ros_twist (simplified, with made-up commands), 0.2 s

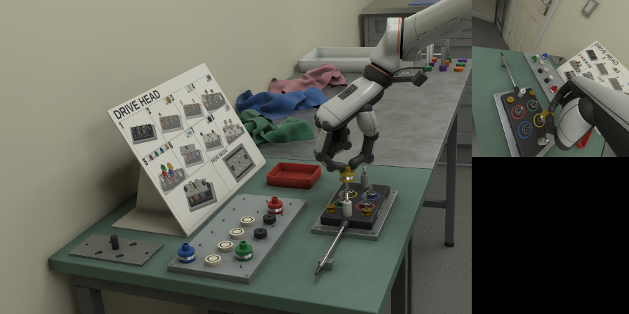R 411 -377 85, 0 0 -100, 95 30 0, 0, tips 25 52 154, 26 81 156, 9 64 89, -14 61 80, -31 59 72. Base. Camera 444 875 599, 15 -93 -35, -99 -12 -9

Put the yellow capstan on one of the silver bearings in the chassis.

twist: {linear: {x: 0.003, y: 0.001, z: -0.020}, angular: {x: -0.04, y: 0.08, z: -0.01}}
gripper: {position: 0.000}
thumb: {thumb_x: 0.000, thumb_y: 0.000, thumb_z: 0.000}
index: {index_x: 0.000, index_y: 0.000, index_z: 0.000}
middle: {middle_x: 0.000, middle_y: 0.000, middle_z: 0.000}
ring: {ring_x: 0.000, ring_y: 0.000, ring_z: 0.000}
little: {little_x: 0.000, little_y: 0.000, little_z: 0.000}
cmd_vel: {linear: {x: 0.000, y: 0.000}, angular: {z: 0.00}}
